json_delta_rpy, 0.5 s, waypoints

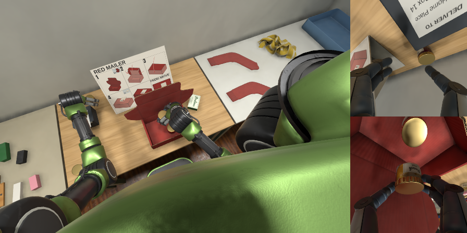R 404 -89 144, 37 39 -85, -73 69 0, 48, tips 0 -32 145, 12 34 146, -12 31 146. L 669 270 118, 35 -23 -91, 61 79 4, 69, tips 0 44 145, 12 -42 146, -12 -42 146. Base. Camera 86 -23 885, 35 -15 -92, -39 -92 0

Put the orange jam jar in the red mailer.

{"right": {"position": {"x": -0.6, "y": 0.0, "z": 0.5}, "rotation": {"roll": 0.0, "pitch": 0.1, "yaw": 0.0}, "grip": 0.26, "thumb": {"thumb_x": 0.0, "thumb_y": 16.2, "thumb_z": -4.0}, "index": {"index_x": 0.0, "index_y": -12.8, "index_z": -2.7}, "middle": {"middle_x": 0.0, "middle_y": -12.1, "middle_z": -2.7}}, "left": {"position": {"x": 69.4, "y": 27.2, "z": -5.3}, "rotation": {"roll": -0.2, "pitch": 3.5, "yaw": 11.0}, "grip": 0.55, "thumb": {"thumb_x": 0.0, "thumb_y": 0.2, "thumb_z": 0.0}, "index": {"index_x": 0.0, "index_y": -0.3, "index_z": 0.0}, "middle": {"middle_x": 0.0, "middle_y": -0.3, "middle_z": 0.0}}, "base": {"forward": -0.3, "left": 0.1, "turn_left": 0.0}}
